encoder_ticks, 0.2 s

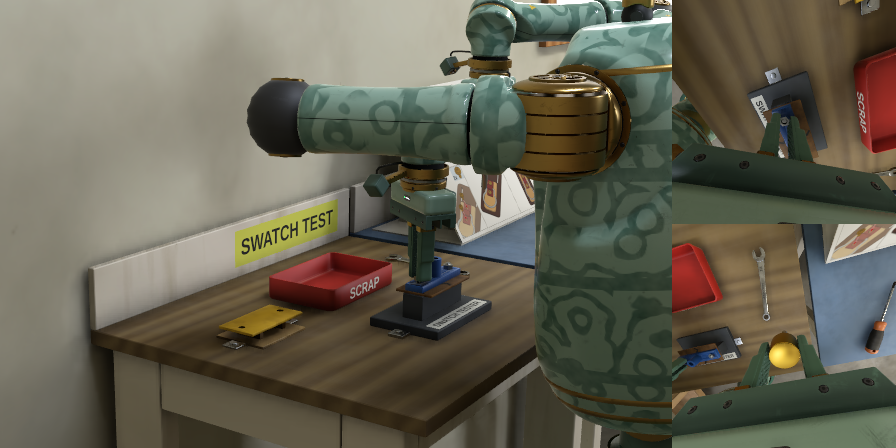R joints 122 64 -105 121 -113 110 -160, 406 -288 1061, 1 1 -100, 0 -100 -1, 37. L joints 96 16 -99 117 115 -99 8, 350 16 942, 0 0 -100, 84 -55 0, 12. Torso joints 322. Base. Camera -387 1345 1387, 54 -81 -24, -83 -56 1
3431,2777,855,3426,761,3296,232,37,3143,2236,926,3379,3357,919,2142,12,322,0,0,2048

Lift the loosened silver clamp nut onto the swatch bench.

3433,2776,856,3427,762,3297,233,32,3193,2231,884,3385,3357,976,2431,0,323,0,0,2048
